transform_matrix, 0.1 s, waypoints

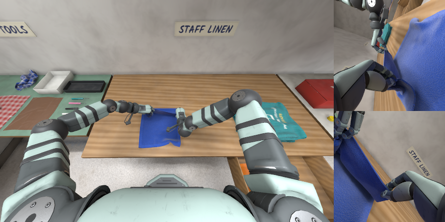R 550 -71 879, 50 2 -87, 87 3 50, 0, tips 13 32 106, 19 44 106, 8 44 107, -10 38 102. L 551 115 879, 33 -18 -93, -6 98 -21, 0, tips 11 -40 102, 18 -47 106, 2 -49 107, -11 -45 103. Base. Head 0 55. Camera 128 1 1517, 57 0 -82, 0 -100 0
right matrix: -0.039 0.866 0.499 0.550 0.999 0.033 0.020 -0.071 0.001 0.499 -0.867 0.879; gripper: 0.000; thumb: 0.013 0.032 0.106; index: 0.019 0.044 0.106; middle: 0.008 0.044 0.107; ring: -0.010 0.038 0.102
left matrix: -0.941 -0.056 0.333 0.551 -0.122 0.976 -0.181 0.115 -0.315 -0.211 -0.925 0.879; gripper: 0.000; thumb: 0.011 -0.040 0.102; index: 0.018 -0.047 0.106; middle: 0.002 -0.049 0.107; ring: -0.011 -0.045 0.103
base: 0.000 0.000 0.000
head: 0.000 0.960

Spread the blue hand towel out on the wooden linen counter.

right matrix: -0.038 0.888 0.458 0.539 0.999 0.033 0.018 -0.071 0.001 0.459 -0.889 0.866; thumb: 0.017 0.066 0.088; index: 0.015 0.023 0.096; middle: 0.004 0.032 0.100; ring: -0.011 0.039 0.102
left matrix: -0.954 -0.063 0.292 0.540 -0.122 0.974 -0.190 0.115 -0.273 -0.217 -0.937 0.865; thumb: 0.016 -0.059 0.091; index: 0.016 -0.029 0.098; middle: 0.004 -0.039 0.101; ring: -0.009 -0.037 0.100
head: 0.000 0.957
